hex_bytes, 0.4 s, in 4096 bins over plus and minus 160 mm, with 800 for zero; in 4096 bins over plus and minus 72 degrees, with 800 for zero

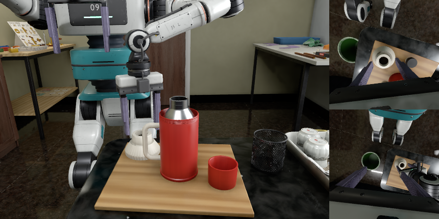R -233 56 708, 0 100 0, 100 0 4, 128. L -76 297 697, 0 100 0, 92 0 38, 83. Base. Camera 391, -1 32 95, 100 2 0

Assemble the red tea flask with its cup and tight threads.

8008008008008008000007FF7FD90D80080080059D800800800
